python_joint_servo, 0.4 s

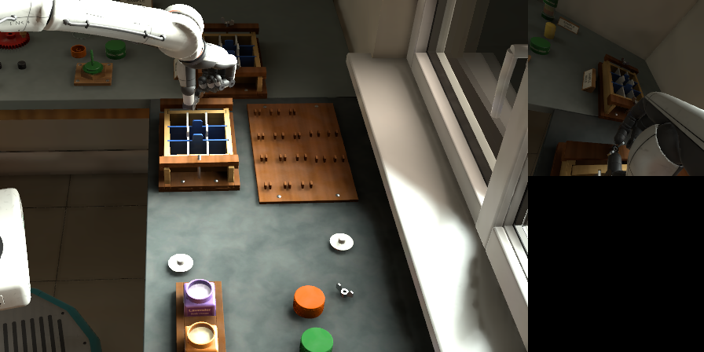R joints -13 10 103 21 49 -72, 605 230 61, -1 0 -100, 62 78 -1, 5, tips 23 47 155, 25 86 157, 9 62 106, -14 57 94, -30 56 85. Torso joints 278. Base. Camera 273 -1226 1131, 25 72 -65, 96 -28 5
arm.servo_j([-0.229, 0.181, 1.801, 0.374, 0.848, -1.251])
arm.gripper.move(0.005)
arm.move_thumb(0.023, 0.047, 0.155)
arm.move_index(0.025, 0.086, 0.157)
arm.move_middle(0.009, 0.062, 0.106)
arm.move_ring(-0.014, 0.057, 0.094)
arm.move_little(-0.030, 0.056, 0.085)
torso.move(0.278)
base.move(0.000, 0.000, 0.000)

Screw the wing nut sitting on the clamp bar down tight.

arm.servo_j([-0.305, 0.102, 1.898, 0.145, 0.616, -0.635])
arm.gripper.move(0.003)
arm.move_thumb(0.025, 0.049, 0.155)
arm.move_index(0.026, 0.086, 0.157)
arm.move_ring(-0.015, 0.057, 0.094)
